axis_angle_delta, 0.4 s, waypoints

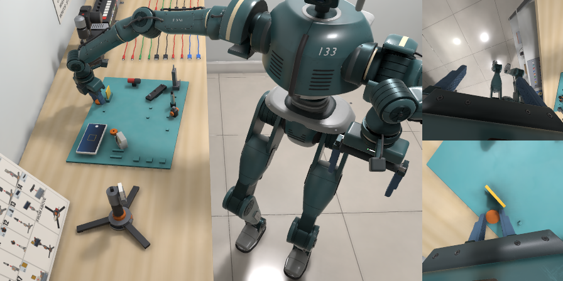R 210 -746 24, -22 3 -98, 6 100 1, 29. L 387 253 372, 0 0 -100, 0 -100 0, 110. Base. Camera 1003 269 1025, -59 -37 -71, -53 85 0

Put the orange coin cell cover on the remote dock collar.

right position: 1.1 1.5 3.1; rotation: -0.95 -0.28 0.10 0.6; gripper: 0.0
left position: 0.0 0.0 0.0
base: -0.1 0.0 0.0
